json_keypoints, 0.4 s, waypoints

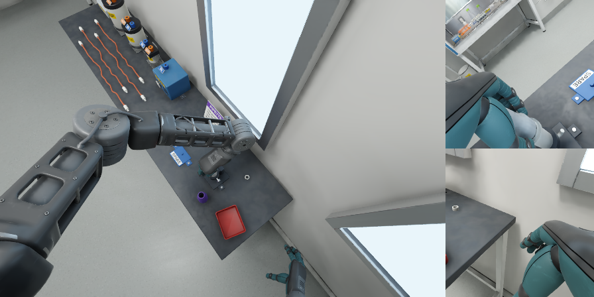R 177 -200 67, 17 38 -91, 91 -42 0, 96, tips 15 -12 123, 21 106 124, 4 106 125, -13 107 122. L 421 116 158, 0 -3 -100, 71 -71 2, 32, tips 15 -20 124, 24 -65 126, 6 -68 125, -10 -40 66. Base. Camera 214 15 934, 35 10 -93, 27 -96 0
{"right": {"points": [156.6, -246.2, 176.3, 124.7, -175.7, 67.7, 230.0, -224.4, 67.2], "thumb": [15.0, -12.0, 123.1], "index": [21.1, 105.6, 124.2], "middle": [4.0, 106.3, 125.3], "ring": [-12.5, 106.7, 121.6]}, "left": {"points": [421.4, 120.0, 278.1, 439.8, 98.0, 158.7, 402.9, 134.9, 157.6], "thumb": [15.2, -19.5, 124.4], "index": [23.5, -65.4, 125.6], "middle": [6.0, -68.1, 125.4], "ring": [-9.9, -39.8, 66.1]}, "base": [0.0, 0.0, 0.000]}

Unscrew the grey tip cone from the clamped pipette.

{"right": {"points": [156.6, -246.8, 176.4, 124.7, -176.4, 67.8, 230.0, -225.0, 67.3], "thumb": [14.9, -12.0, 123.1]}, "left": {"points": [420.9, 117.4, 276.8, 432.6, 103.0, 157.2, 409.5, 126.1, 156.6], "thumb": [16.2, -32.7, 122.4], "index": [22.9, -57.5, 123.8], "middle": [6.1, -59.9, 123.0], "ring": [-9.9, -39.8, 63.1]}}
